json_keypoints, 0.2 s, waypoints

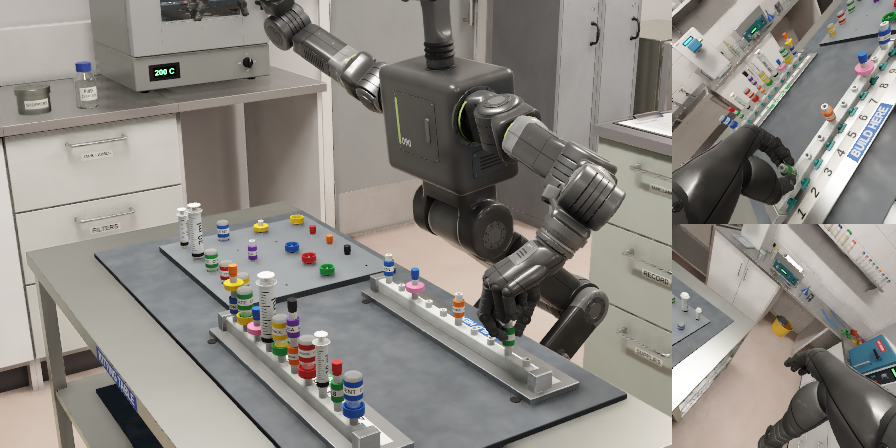R 369 -393 1273, 0 0 -100, 100 0 0, 96, tips 15 -12 123, 21 106 124, 4 106 125, -13 107 122, -28 104 102. L 426 708 935, 0 0 -100, -93 38 0, 9, tips 16 -33 124, 24 -57 125, 6 -58 125, -10 -43 56, -22 -42 51. Base. Camera 1241 1654 1534, -46 -82 -33, -87 50 -2
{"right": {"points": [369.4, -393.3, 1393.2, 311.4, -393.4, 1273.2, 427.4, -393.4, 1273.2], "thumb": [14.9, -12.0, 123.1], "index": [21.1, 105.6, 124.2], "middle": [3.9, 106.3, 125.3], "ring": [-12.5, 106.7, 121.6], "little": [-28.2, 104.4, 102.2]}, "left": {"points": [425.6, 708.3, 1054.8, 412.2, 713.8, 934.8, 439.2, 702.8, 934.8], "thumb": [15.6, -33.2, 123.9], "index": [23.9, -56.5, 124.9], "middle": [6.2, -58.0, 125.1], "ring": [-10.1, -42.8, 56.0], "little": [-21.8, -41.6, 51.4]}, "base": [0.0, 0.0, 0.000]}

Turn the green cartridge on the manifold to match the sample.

{"right": {"points": [369.3, -393.6, 1393.1, 311.4, -393.6, 1273.1, 427.4, -393.7, 1273.2]}, "left": {"points": [425.4, 709.2, 1054.7, 416.4, 713.1, 934.7, 434.8, 705.3, 934.7], "thumb": [17.1, -48.7, 118.9], "index": [22.2, -48.9, 122.0], "middle": [5.4, -49.3, 121.3], "ring": [-10.2, -43.1, 55.7], "little": [-21.1, -40.7, 52.2]}}
